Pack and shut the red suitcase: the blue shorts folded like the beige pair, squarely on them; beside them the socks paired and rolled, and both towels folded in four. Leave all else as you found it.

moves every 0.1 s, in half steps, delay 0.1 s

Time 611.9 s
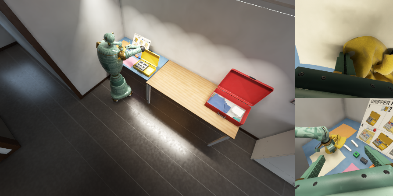C559 R417859749472550582595500532110e484808660 L369930788498600503428496569004e305853765

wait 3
L493480506
L490458513
L492446518
L492446518
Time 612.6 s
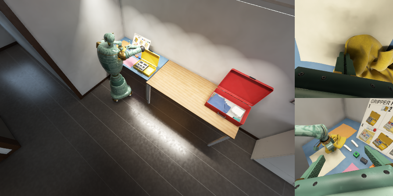C559 R417859750472550582595500532110e484808660 L368926789498600503428496569003e304851766

L492446518
L492446518
L491438520501504498500
L488434523504506495500
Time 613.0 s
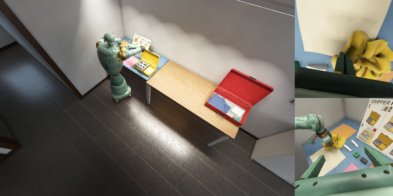C559 R417859749472550582595500532110e484808660 L367914793498600503428497569003e301845768

L486430527507506494500
L486430527507506494500
L487430525507506494500
L489430526507508494500
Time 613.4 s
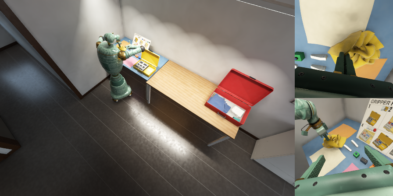C559 R417859749472550582595500532110e484808660 L364899799502600507431496572003e296838769

L488430528507508494500
L487430525505506493500
L487432525505506493500
L487430525507508494500
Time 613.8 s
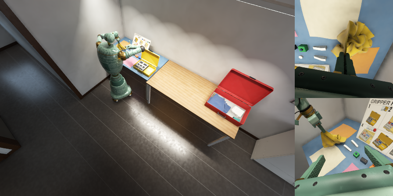C559 R417859749472550582595500532110e484808660 L361884804507599511435496576003e291832769

L490428518509508495500
L492426509511508496500
L491424505511508496500
L491426505511510496500
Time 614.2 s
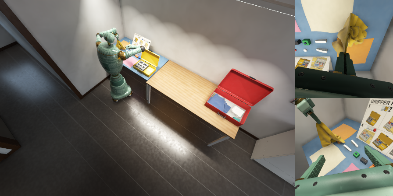C559 R417859750472550582595500532110e484808660 L359869808512598517439494579003e288826769

L492426503511510496500
L491424505511508496500
L494426504511508496500
L494426504511510496500
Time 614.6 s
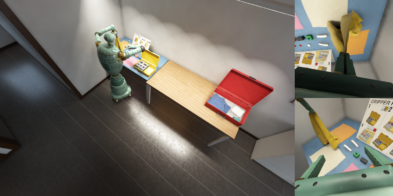C559 R417859750472550582595500532110e484808660 L357853810517596524444490582003e285820768

L491424505511510496500
L491430505510508498500
L495456502507504499500
L500484500503502499500
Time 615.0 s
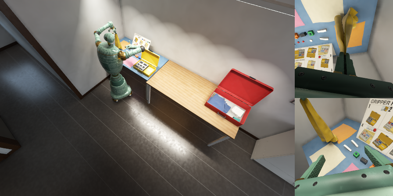C559 R417859749472550582595500532110e484808660 L356837811521593529449485585003e283815768

hold
hold
hold
L499498497
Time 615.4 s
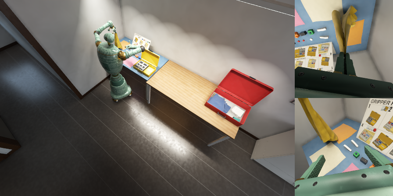C559 R417859750472550582595500532110e484808660 L356836811522593530450484585003e283814768

hold
hold
hold
hold
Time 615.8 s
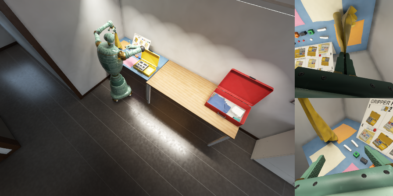C559 R417859749472550582595500532110e484808660 L356836811522593530450484585003e283814768

hold
hold
hold
hold
